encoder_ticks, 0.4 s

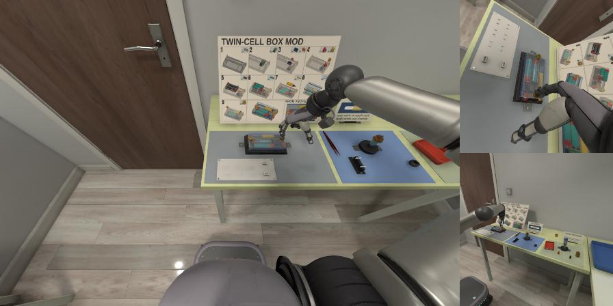R joints 142 57 43 102 -59 -68 -21, 460 -215 72, -20 -27 -94, 57 75 -33, 80, tips 13 -7 104, 20 85 105, 5 86 105, -8 34 55. Torso joints 597. Base. Camera 122 -1 457, 58 1 -82, 1 -100 0
3661,2699,2536,3211,1375,1273,1805,80,13,-7,104,20,85,105,5,86,105,-8,34,55,597,0,0,2048

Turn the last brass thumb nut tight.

3789,2580,2408,3348,1250,1332,2677,80,13,-7,105,20,85,105,5,87,106,-8,33,55,597,0,0,2048
